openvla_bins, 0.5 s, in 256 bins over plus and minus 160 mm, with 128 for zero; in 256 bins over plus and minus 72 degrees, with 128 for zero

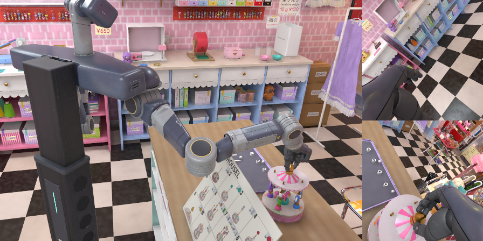R 402 168 1163, -3 90 44, 72 -29 63, 19, tips 15 29 124, 24 63 126, 6 64 125, -10 40 63, -21 40 57. L -453 -141 1700, -3 90 44, -16 43 -89, 96, tips 15 12 123, 21 -106 124, 4 -106 125, -13 -107 122, -28 -104 102. Base. Camera 858, 3 -90 -44

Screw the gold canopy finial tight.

128 128 128 125 214 170 10 128 130 127 129 126 127 128 127 128 128 129 125 128 128 125 128 128 128 128 128 128 255 128 128 128 128 128 128 128 128 128 128 128 128 128 128 128 128 128 128
